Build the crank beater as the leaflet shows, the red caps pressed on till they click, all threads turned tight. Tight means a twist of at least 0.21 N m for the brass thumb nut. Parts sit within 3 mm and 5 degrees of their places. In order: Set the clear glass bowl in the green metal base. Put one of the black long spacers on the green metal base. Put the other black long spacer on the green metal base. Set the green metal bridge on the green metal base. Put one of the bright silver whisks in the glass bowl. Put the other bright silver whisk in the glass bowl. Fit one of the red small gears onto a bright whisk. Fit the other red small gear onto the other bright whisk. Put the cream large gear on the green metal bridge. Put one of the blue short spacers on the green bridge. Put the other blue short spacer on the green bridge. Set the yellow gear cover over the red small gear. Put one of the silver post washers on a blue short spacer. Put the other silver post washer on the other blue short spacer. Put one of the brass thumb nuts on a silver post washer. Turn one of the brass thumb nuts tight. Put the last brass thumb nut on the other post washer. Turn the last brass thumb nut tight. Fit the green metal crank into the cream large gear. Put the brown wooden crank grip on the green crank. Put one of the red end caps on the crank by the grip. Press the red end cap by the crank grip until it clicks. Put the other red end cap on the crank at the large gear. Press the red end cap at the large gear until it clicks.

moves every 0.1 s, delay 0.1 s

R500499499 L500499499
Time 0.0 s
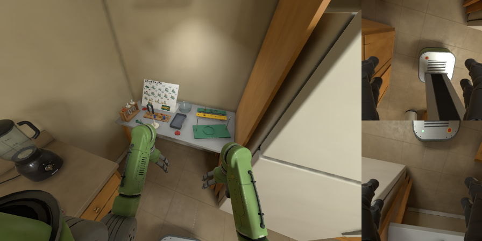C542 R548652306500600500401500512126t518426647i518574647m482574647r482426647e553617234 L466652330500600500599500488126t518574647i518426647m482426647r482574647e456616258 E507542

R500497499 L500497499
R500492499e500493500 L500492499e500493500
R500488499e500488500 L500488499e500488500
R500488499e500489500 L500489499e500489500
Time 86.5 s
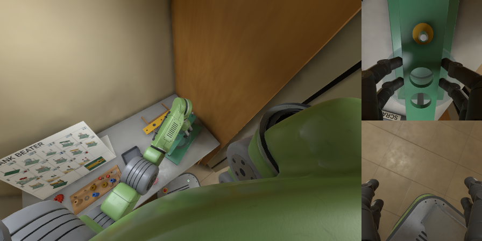C560 R580773208537588471450492414126t518426647i518574647m482574647r482426647e551643243 L504670330500600500584500445057t519536646i518463647m482463647r482536647e468611261 E480560

Lt500503500r500504500
Li500499500m500499500
L497493500t500494500i500506500m500506500r500494500
L493483499500498500500t500488500i500512500m500512500r500488500
L482477497500495500500t500488500i500512500m500512500r500488500
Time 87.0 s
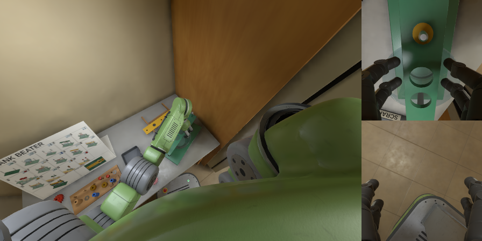C560 R580773208537588471450492414126t518426647i518574647m482574647r482426647e551643243 L503670330500600500584500445063t519539646i518460647m482460647r482540647e468610261 E480560

L467478494500491500500t500502500i500512500m500512500r500501500
L454485491500487500500i500512500m500512500
L447492487500484500500t500494499i500506498m500506498r500492498
L444497484499482500500t500478496i500518493m500518493r500472493e480509478
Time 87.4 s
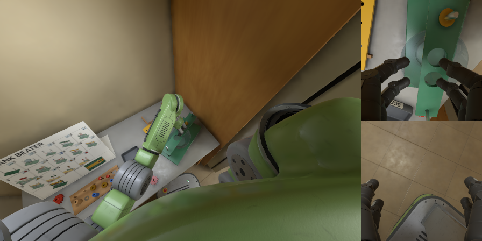C560 R580773208537588471450492414126t518426647i518574647m482574647r482426647e551643243 L492661328501600501589500455044t519535646i518475647m482475647r482535647e462608256 E480560

L442498484499481501500t500497500i500503500m500504500r500496500e482513479
L443499485499481501500t500501502r500501502e484511481
L444499487499480501500t500500502i500496503r500501503
L443499488499479501500t500496501r500497501
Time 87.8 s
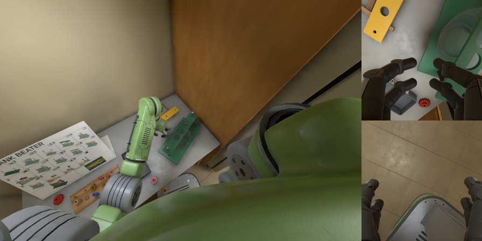C560 R580773208537588471450492414126t518426647i518574647m482574647r482426647e551643243 L469660322501600501598499479027t519526646i518483645m482484645r482523646e455613248 E480560

L442500488500479501500t500495500i500500501r500495500
L442500488500478501500t500495499i500506499m500506499r500493498e491507491
L442500489500477501500t500485495i500521492m500521492r500479492
L442500488499476501500t500497499i500503499m500503499r500496499
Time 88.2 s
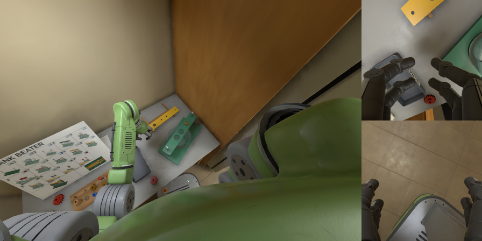C560 R580773208537588471450492414126t518426647i518574647m482574647r482426647e551643243 L446660317501600501600499509021t519520647i518483646m482483646r482518646e451614242 E480560

L443501487499476501500t500503501i500493502m500492502r500506502
L444501484499476501500i500488504m500488504r500510504
L445500482500477501500
L445500479500476501500
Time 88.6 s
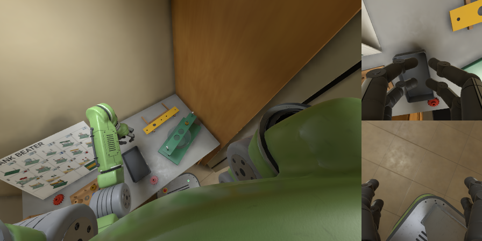C560 R580773208537588471450492414126t518426647i518574647m482574647r482426647e551643243 L423660312500600501591499541017t519518646i518485646m482484646r482516646e447615241 E480560

L447500476500476501500
L449500471499476501500
L452500468499476501500
L454500465500476501500
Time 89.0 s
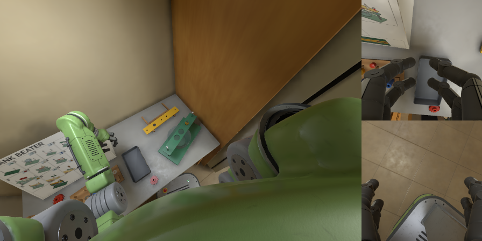C560 R580773208537588471450492414126t518426647i518574647m482574647r482426647e551643243 L402660303500600501573499569020t519518646i518482646m482482647r482518647e444615240 E480560

L456500462500476501500
L458500460499477500500
L461500457499477500500
L463500455499477501500
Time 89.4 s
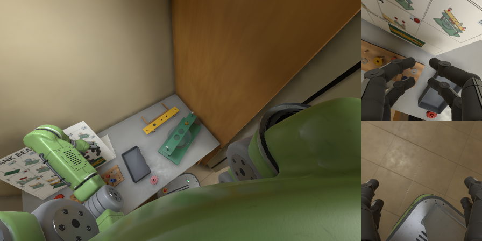C560 R580773208537588471450492414126t518426647i518574647m482574647r482426647e551643243 L384660288500600501546499589020t519518646i518482646m482482647r482518647e440616238 E480560

L466500454499477501500
L467499453499477501500
L468499452499478501500
L469499451499478501500
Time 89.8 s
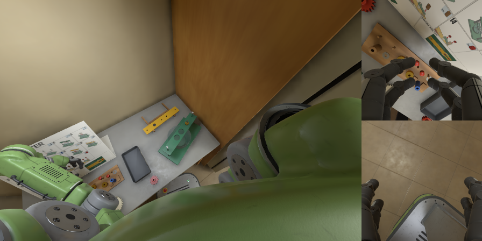C560 R581773208537588471450492414126t518426647i518574647m482574647r482426647e551643243 L369660269500600501515499599020t519518646i518482646m482482647r482518647e436616236 E480560

L469499452500479500500
L468499452500480500500
L468498453499480500500
L467497453499481501500
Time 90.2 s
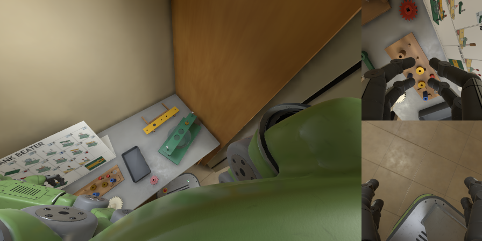C560 R581773208537588471450492414126t518426647i518574647m482574647r482426647e551643243 L356660249500600501485499599020t519518646i518482646m482482647r482518647e429615233 E480560

L467495454499482501500
L467493454499483501500
L468490454499483501500
L471490457499485501500
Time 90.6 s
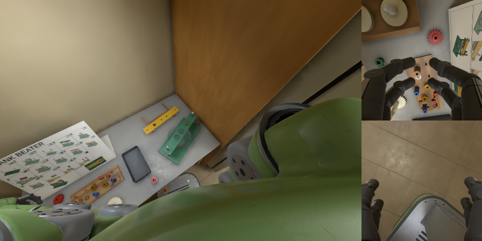C560 R581773208537588471450492414126t518426647i518574647m482574647r482426647e552643243 L342658230500600500459500591020t519518646i518482646m482482647r482518647e417613229 E480560

L475490463500488501500
L483492475500492500500
L493495488499496500500
hold
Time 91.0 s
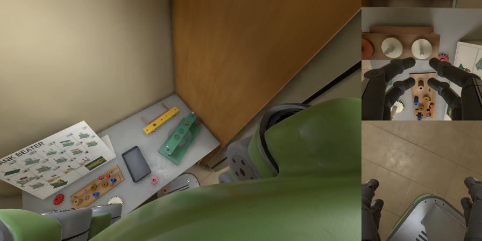C560 R581773209537588471450492414126t518426647i518574647m482574647r482426647e552643244 L332655215500600501444499583020t519518646i518482646m482482647r482518647e407609223 E480560

hold
L501499502500500501500
hold
hold
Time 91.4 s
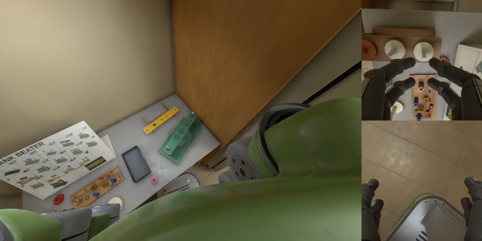C560 R581773208537588471450492414126t518426647i518574647m482574647r482426647e552643244 L332654214500600500443500582020t519518646i518482646m482482647r482518647e406608223 E480560

L500506503500493500500
L500513505500486500500
L500521505500488500500
L500526503
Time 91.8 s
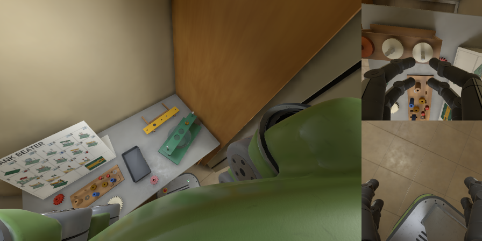C560 R581773209537588471450492414126t518426647i518574647m482574647r482426647e552643244 L331657215500600500436500576020t519518646i518482646m482482647r482518647e406610224 E480560

L501525502
L501519501
L501510501
hold
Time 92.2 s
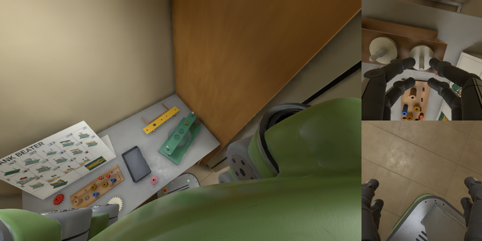C560 R581773208537588471450492414126t518426647i518574647m482574647r482426647e552643244 L331667216500600500432500573020t519518646i518482646m482482647r482518647e407615224 E480560

hold
Lt500498500i500502500m500503500r500497500
Lt500496500i500504500m500505500r500495500
Li500504500m500505500r500495500
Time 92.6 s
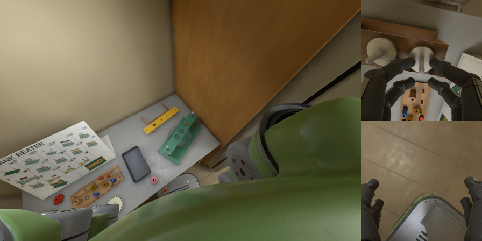C560 R581773209537588471450492414126t518426647i518574647m482574647r482426647e552643244 L331668216500600500432500573019t519518646i518483646m482483647r482517647e407616224 E480560

L501499500t500496500i500504500m500505500r500495500
Lt500496500i500504500m500505500r500495500
Lt500496500i500504500m500505500r500495500
Lt500496500i500504500m500505500r500494500
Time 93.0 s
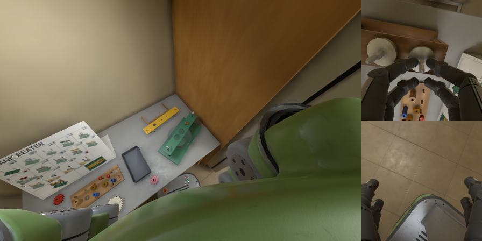C560 R581773209537588471450492414126t518426647i518574647m482574647r482426647e552643244 L331668216500600500432500574009t519513646i518488646m482489647r482511647e407616224 E480560

Lt500496500i500502500m500505500r500494500
Lt500498499i500504498m500504498r500496498
Lt500492496i500513494m500512494r500488493
Lt500487493i500521489m500519489r500481488
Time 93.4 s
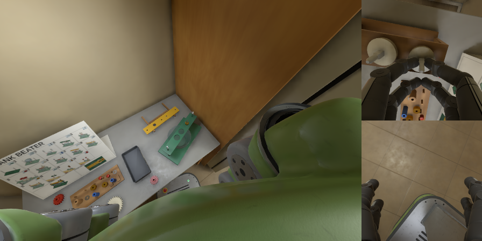C560 R581773209537588471450492414126t518426647i518574647m482574647r482426647e552643244 L331668216500600500432500574005t519510647i518489647m482493647r482506647e407616224 E480560

Lt500486492i500522488m500521488r500480488
L501497500t500486493i500522489r500480489
L501487500
L501476501
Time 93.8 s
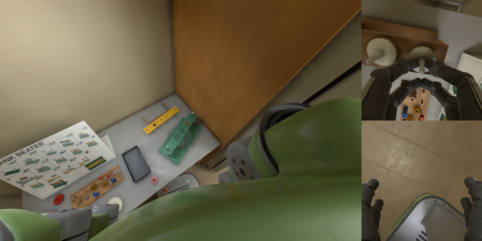C560 R581773209537588471450492414126t518426647i518574647m482574647r482426647e552643244 L331667216500600500432500574002t519509645i518491646m482494645r482505645e407616224 E480560

L501467501
L501463501
L501461500
L501461500
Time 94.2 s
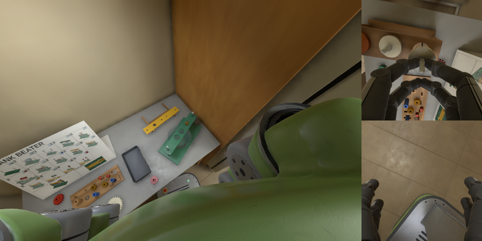C560 R581773209537588471450492414126t518426647i518574647m482574647r482426647e552643244 L331656216500600500432500574002t519509646i518491646m482494645r482505645e406610224 E480560

L501464500
L501470501
L501482501
hold
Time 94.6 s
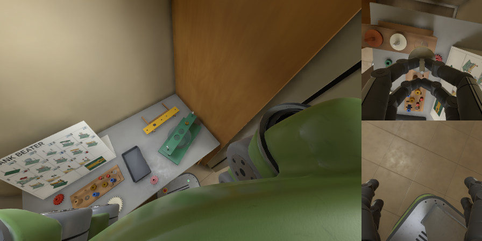C560 R581773209537588471450492414126t518426647i518574647m482574647r482426647e552643244 L331642216500600500432499574002t519509646i518491646m482494645r482505645e405602224 E480560

hold
hold
L501499500
hold
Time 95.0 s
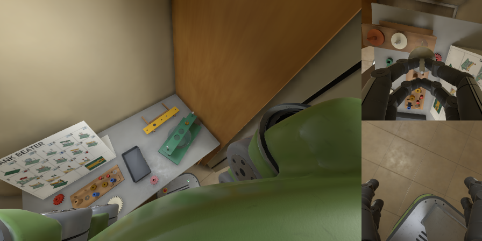C560 R581773209537588471450492414126t518426647i518574647m482574647r482426647e552643244 L331640216500600500432500574002t519509646i518491646m482494645r482505645e405600224 E480560

L502498501
L503498501
hold
hold
hold
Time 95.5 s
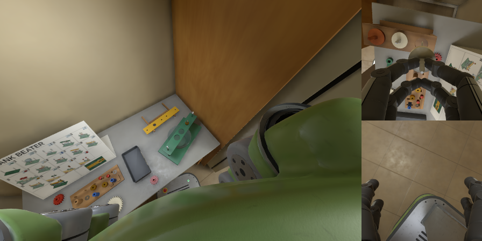C560 R581773209537588471450492414126t518426647i518574647m482574647r482426647e552643244 L332640216500600500432500574002t519509646i518491646m482494645r482505645e405600224 E480560

L501493501e500492500
L501487501e501485500
L501483501e501481500
L501485500e501483500
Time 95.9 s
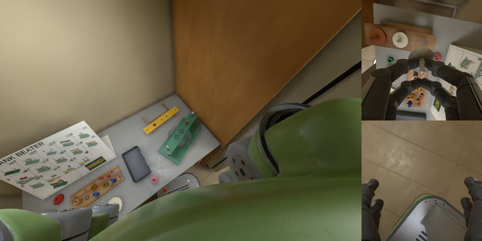C560 R581773209537588471450492414126t518426647i518574647m482574647r482426647e552643244 L332637216500600500432500574002t519509646i518491646m482494645r482505645e405597224 E480560

L501490500
hold
L501499501
hold
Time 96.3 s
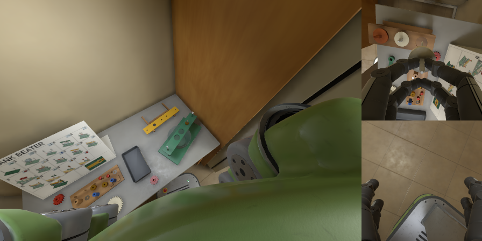C560 R581773209537588471450492414126t518426647i518574647m482574647r482426647e552643244 L332634216500600500432500574002t519509646i518491646m482494645r482505645e405593224 E480560

hold
hold
B496502500
B485508500
B473514499
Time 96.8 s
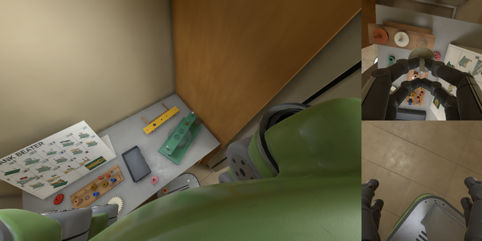C560 R581773208537588470450492414126t518426647i518574647m482574647r482426647e552643243 L332634215500600500432500574002t519509646i518491646m482494645r482505645e405593223 E480560

B468517499
B473514499
B486507500
hold
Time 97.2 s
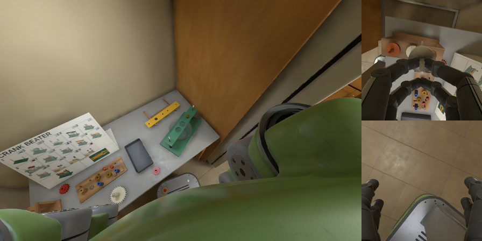C560 R581773210537588471450493413126t518426647i518574647m482574647r482426647e552643247 L332634216500600501432499573002t519509646i518491646m482494645r482505645e406593227 E480560

hold
hold
hold
L500500493500500500500
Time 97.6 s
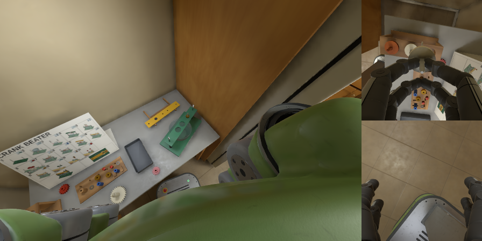C560 R580773208537588470451491414126t518426647i518574647m482574647r482426647e551643242 L332633216500600500432500574002t519509646i518491646m482494645r482505645e405593222 E480560

hold
hold
hold
hold
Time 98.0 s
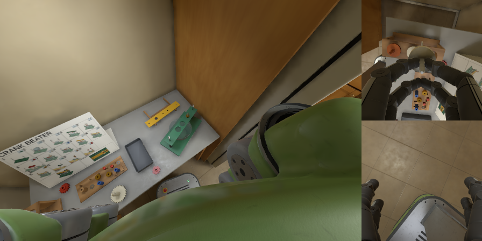C560 R581773209537588471450492414126t518426647i518574647m482574647r482426647e552643245 L332634216500600500432500574002t519509646i518491646m482494645r482505645e406593225 E480560

hold
R501500501 L504500517
L508501531500499500500
L512502544
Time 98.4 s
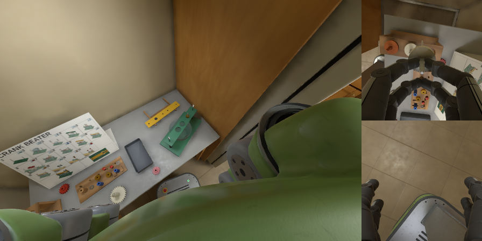C560 R581773208537588471450492414126t518426647i518574647m482574647r482426647e552643243 L333634219500600500432500574002t519509646i518491646m482494645r482505645e406593224 E480560

L514503551500498500500
L515503556
L516503556500498500500
L517502556
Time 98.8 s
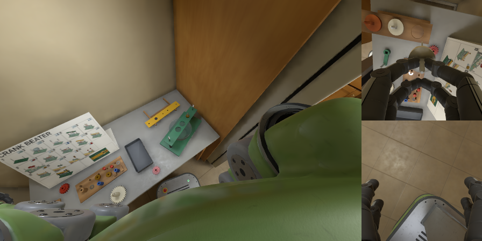C560 R581773208537588471450492414126t518426647i518574647m482574647r482426647e552643244 L338635240500600499431500572002t519509646i518491646m482494645r482505645e411596232 E480560

L518502555501498500500
L519501554
L521500554501498499500
L523499553
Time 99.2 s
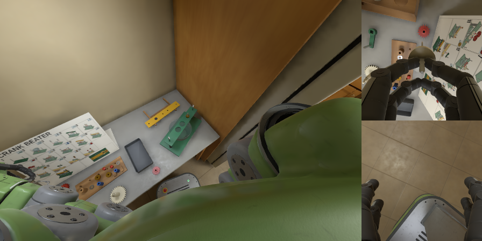C560 R581773208537588471450492414126t518426647i518574647m482574647r482426647e552643243 L345636263499600500429500570002t519509646i518491646m482494645r482505645e414598240 E480560

L525499552500498500500
L527498551500498500500
L529497550
L532495549501498500500
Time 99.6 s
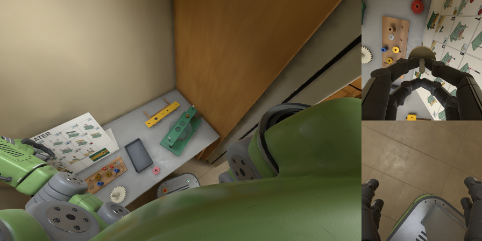C560 R581773208537588471450492414126t518426647i518574647m482574647r482426647e552643243 L355636284500600499427500568002t519509646i518491646m482494645r482505645e418599247 E480560

L534494546
L535493545501498500500
L536493544
L539493542500498499500
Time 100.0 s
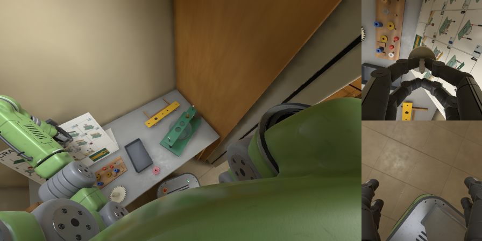C560 R581773208537588471450492414126t518426647i518574647m482574647r482426647e551643243 L369634303499600500425500566002t519509646i518491646m482494645r482505645e422599254 E480560

L541494540
L544496537501498499500
L546498534
L549501529501498500500
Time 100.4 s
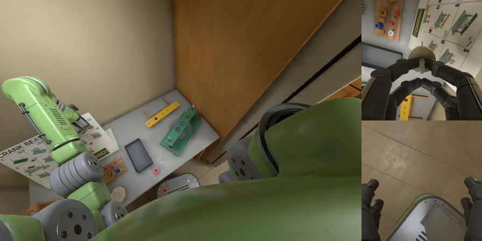C560 R581773208537588471450492414126t518426647i518574647m482574647r482426647e552643243 L386632319500600500424500564002t519509646i518491646m482494645r482505645e427597261 E480560

L551503526
L553506523500498500500
L553506520
L554506518500499499500
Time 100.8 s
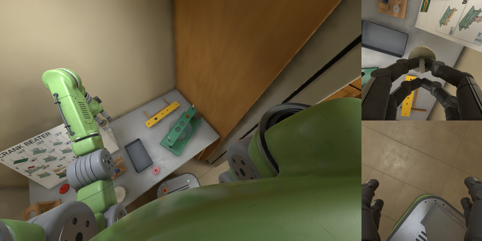C560 R581773208537588471450492414126t518426647i518574647m482574647r482426647e551643243 L406634330499600499422500563002t519509646i518491646m482494645r482505645e435599264 E480560

L554505516501498499500
L555505514e519502502
L556503511500498499500e520498501
L557502508e520499502
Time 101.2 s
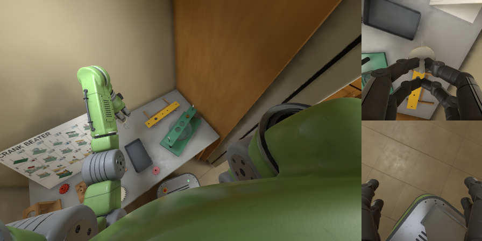C560 R581773208537588471450492414126t518426647i518574647m482574647r482426647e551643243 L429636337500600500421500561002t519509646i518491646m482494645r482505645e443601266 E480560

L557500506500498499500e519502502
L557500504e520500501
L557499502501498500500e520499501
L557498500
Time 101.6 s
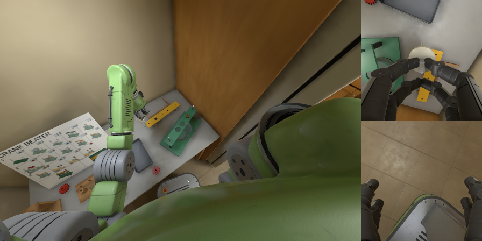C560 R580773208537588471450492414126t518426647i518574647m482574647r482426647e551643243 L452637339500600500419500559002t519509646i518491646m482494645r482505645e451600267 E480560

L557498499500498499500
L557497497e520496503
L557498496500498499500e521493502
L557498496e521493502
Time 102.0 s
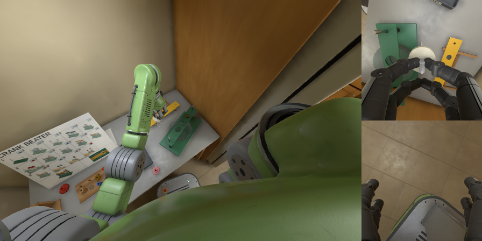C560 R580773208537588471450492414126t518426647i518574647m482574647r482426647e551643243 L476636339500600500418500557002t519509646i518491646m482494645r482505645e459600268 E480560

L555499495e521493503
L548501494500499499500e519494502
L539503495500498499500e515496501
L523503496
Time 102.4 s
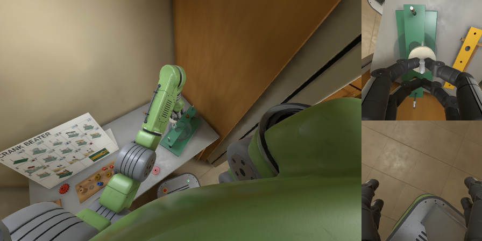C560 R580773208537588471450492414126t518426647i518574647m482574647r482426647e551643243 L497636337500600500417500555002t519509646i518491646m482494645r482505645e468597269 E480560

hold
hold
hold
hold
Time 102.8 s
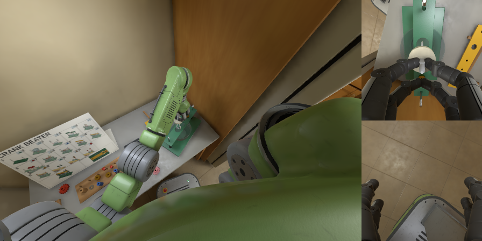C560 R580773208537588471450492414126t518426647i518574647m482574647r482426647e551643243 L501637336500600500416500555002t519509646i518491646m482494645r482505645e470596269 E480560

hold
L498500499
L497500499
hold
hold
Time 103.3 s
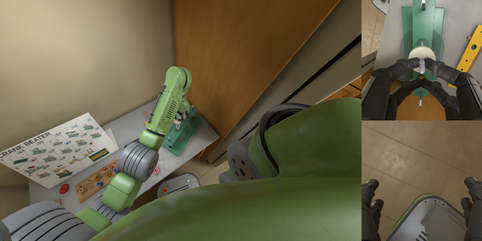C560 R580773208537588471450492414126t518426647i518574647m482574647r482426647e551643243 L500637336500600500416500555002t519509646i518491646m482494645r482505645e470597269 E480560

hold
L499504498501500500500
L498508496
L498513496501501500500
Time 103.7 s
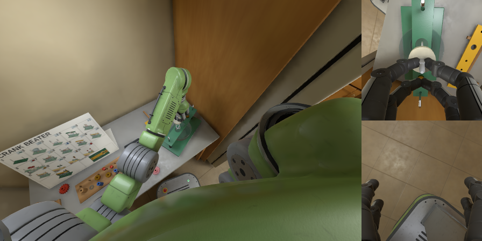C560 R580773208537588471450492414126t518426647i518574647m482574647r482426647e551643243 L500638336500600500416500555002t519509646i518491646m482494645r482505645e470597269 E480560

L499516498
L499518499
L499517499
L499511499
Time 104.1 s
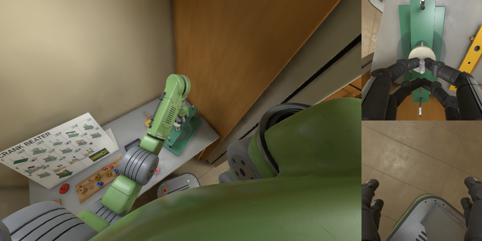C560 R580773208537588471450492414126t518426647i518574647m482574647r482426647e551643243 L500645336500600501417500555002t519509646i518491646m482494645r482505645e469602267 E480560

hold
hold
hold
hold
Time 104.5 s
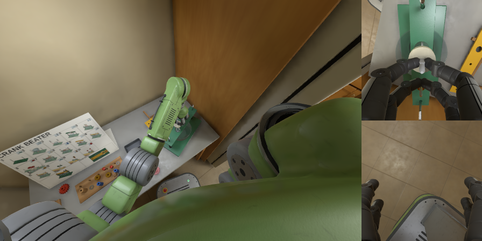C560 R580773208537588471450492414126t518426647i518574647m482574647r482426647e551643243 L500647336500600501417500555002t519509646i518491646m482494645r482505645e469604267 E480560

L500513499
L500526499500499500500
L499535499
L499534500
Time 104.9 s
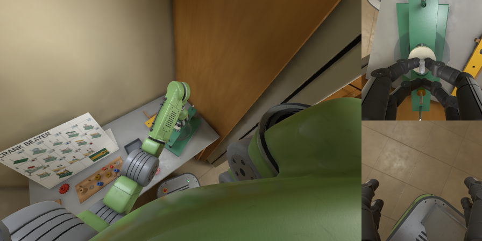C560 R580773208537588471450492414126t518426647i518574647m482574647r482426647e551643243 L500654336500600501416500555002t519509646i518491646m482494645r482505645e469607267 E480560

L499528499
L499518499
L500508499
hold
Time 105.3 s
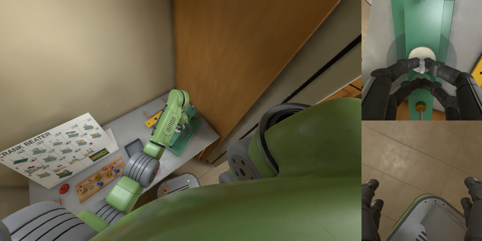C560 R580773208537588471450492414126t518426647i518574647m482574647r482426647e551643243 L500664336500600501416500555002t519509646i518491646m482494645r482505645e468613266 E480560

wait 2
Lt500492497i500511496m500511495r500490495
Lt500501500i500501500m500501500r500499500
Li500499500m500499500r500501500
Lt500501500i500499500m500498500r500501500
Lt500501499i500498499m500498499r500501499
Lt500502499i500498499m500498499r500502499
